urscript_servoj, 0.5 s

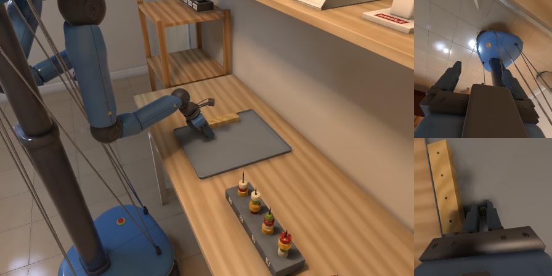R joints -10 -10 101 -14 -64 -150, 472 -195 30, 48 -14 -87, -29 -96 -1, 21. L joints 4 -43 144 0 -102 -4, 180 222 132, 0 0 -100, 0 -100 0, 94. Torso joints 816. Base. Camera -166 -1077 816, 46 65 -60, 80 -60 -4
servoj([-0.1783, -0.1791, 1.7629, -0.2503, -1.1196, -2.6095]) # right
rq_move(199) # right
servoj([0.0641, -0.7441, 2.5158, -0.0002, -1.7719, -0.0641]) # left
rq_move(0) # left
set_torso([0.816])
set_base([0.000, 0.000, 0.0000])

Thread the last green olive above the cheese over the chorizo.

servoj([-0.0968, -0.2484, 2.0653, -0.2780, -1.3709, -2.5715]) # right
rq_move(204) # right
servoj([0.0622, -0.7450, 2.5164, -0.0003, -1.7714, -0.0622]) # left
